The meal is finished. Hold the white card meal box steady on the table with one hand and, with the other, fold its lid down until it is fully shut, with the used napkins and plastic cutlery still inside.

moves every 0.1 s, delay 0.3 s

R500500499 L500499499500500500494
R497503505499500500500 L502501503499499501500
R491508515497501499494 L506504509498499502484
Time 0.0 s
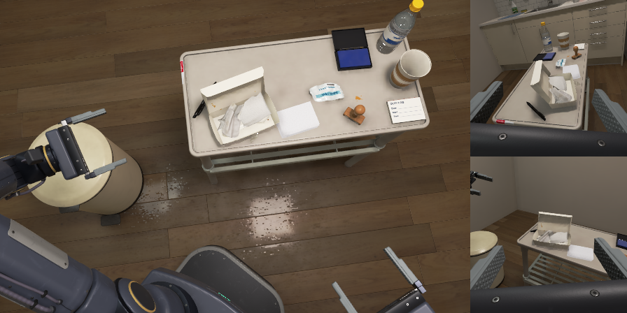C577 R561679237449520584583486554110e573600152 L432694307589518543537530412110e404614257

R485516526495502498500 L510507515496498503500
R480521535493503498491 L513509521494497504485
R478524540492503497500 L515511524493496505500
R478526540491503497470 L515512524493496506460
R478527540491503497500 L515512523493496506460
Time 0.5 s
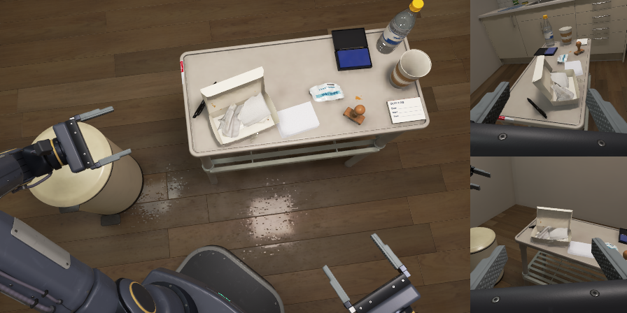C577 R557683243450524583584487553104e575601157 L435696311587522544538528412094e406614258

R477527540491503497500 L515512523493496506460
R477528540491503497500 L515513523493495506460
R478528540491504497500 L515514523493495506460
R479529539491504497500 L515514522492496506460
R479529539491503497500 L516514521492496506460
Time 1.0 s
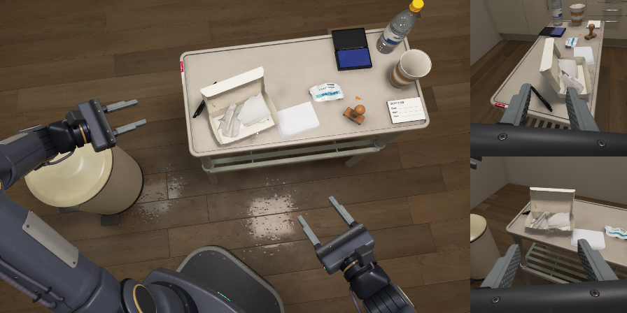C577 R543699268457541580586492551070e577608177 L444704326580538546542519411042e410614262

R481529538491503497500 L516513521493495506500
R481530538490504497500 L516514520493495506500
R480532538490504497500 L515515519492496506500
R481532538490504497500 L514515518492496506500
R481533538490504496500 L515515518493495506500
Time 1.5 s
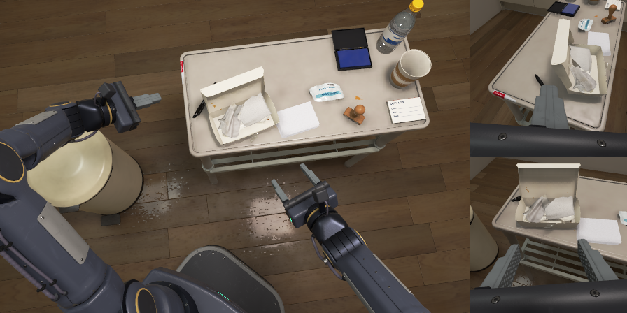C577 R532716290464557574588496547070e570617201 L452712339572553545548510413000e416616268

R483533537490504496500 L515515517493495506500
R484530533491503497500 L513514515493496506500
R488527528493503498500 L511512512494497505500
R490522522494502498500 L509509509495497504500
R493515515496502498500 L506506506497498503500
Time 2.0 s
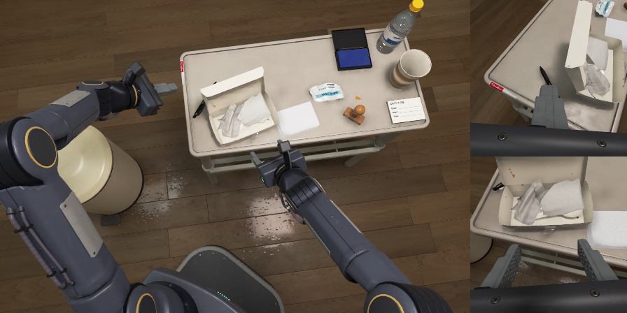C577 R521734311472572563591499541070e561635221 L460722349562567542554503416000e424620276

R497508509498502499500 L504503503498499502500
L502501500
R501500499
hold
R500499499
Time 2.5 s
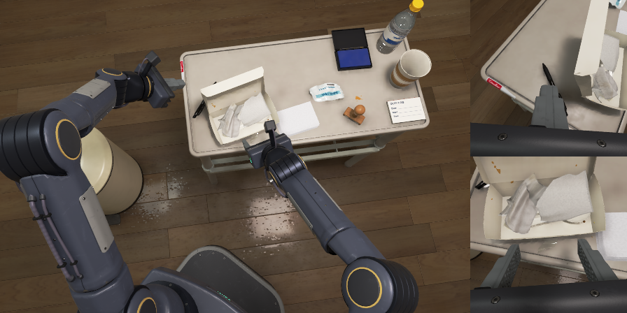C577 R517743320476578557592500539070e558652228 L464726354557573539557500418000e431622280

hold
hold
R500498498 L500498498
L500497497
R500498499
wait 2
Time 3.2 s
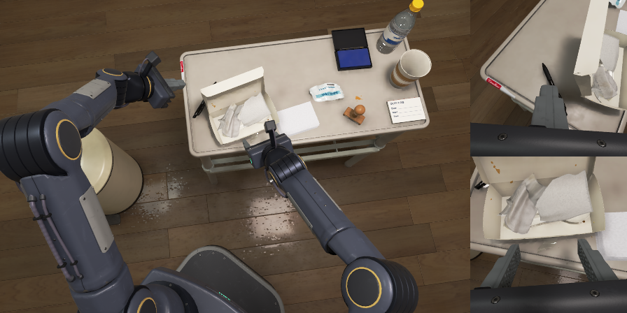C577 R517743320476578557592500538070e558652229 L464726353556573539557500418000e431622280

R498504502 L506502503
R497508506 L513505507
R496512509500500499500 L519508510
R497514508 L521508510
R497513505 L522507510
R499511503 L523506509
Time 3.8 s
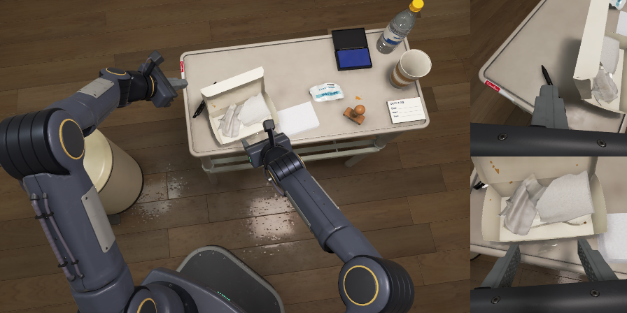C577 R516745322476578557592500538070e558654229 L467727355556573538557500418000e433624282

R499509501 L522505507
R499507500 L519504505
R500505500500500500500 L516502503
R500504499 L513501502
R500504499 L507500501
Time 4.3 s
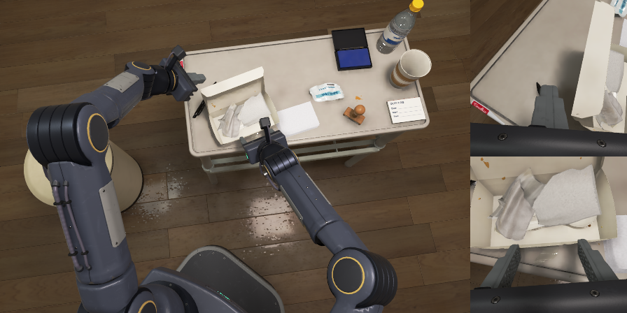C577 R515752325477579557592499538070e555662232 L477731360556573538556500417000e439629286

R500504499
hold
hold
L503498492500501500500
L506496484
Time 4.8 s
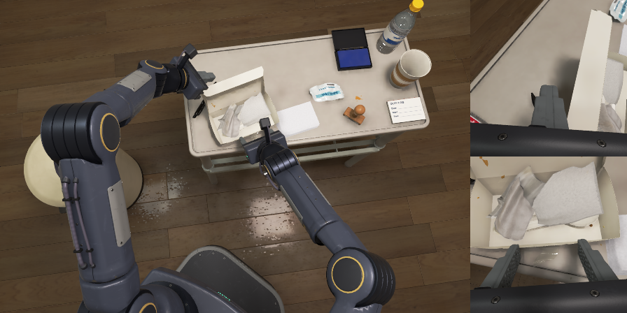C577 R515753325476578557592500539070e555664232 L484733362556573539557500418000e442631288

L509495478500501501500
L510496474500502501500
L511497473
L510499473500502501500
L511502472499504501500
